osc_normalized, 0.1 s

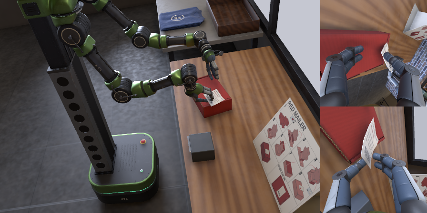R 641 -203 145, 64 18 -74, 76 -14 63, 13, tips 0 -23 146, 12 6 147, -12 8 147. L 694 -40 155, 18 -54 -82, 22 -79 57, 47, tips 0 32 145, 12 -31 146, -12 -34 147. Base. Camera 544 -1429 1235, -10 74 -67, 99 0 -15

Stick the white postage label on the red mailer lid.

[0.000, 0.000, 0.000, 0.000, 0.000, 0.000, 0.85, 0.000, 0.024, -0.007, 0.000, 0.002, -0.007, 0.000, 0.016, -0.006, 0.000, 0.008, 0.000, 0.000, 0.000, 0.000, 0.27, 0.000, 0.000, 0.000, 0.000, 0.000, 0.000, 0.000, 0.000, 0.000, 0.000, 0.000, 0.000]
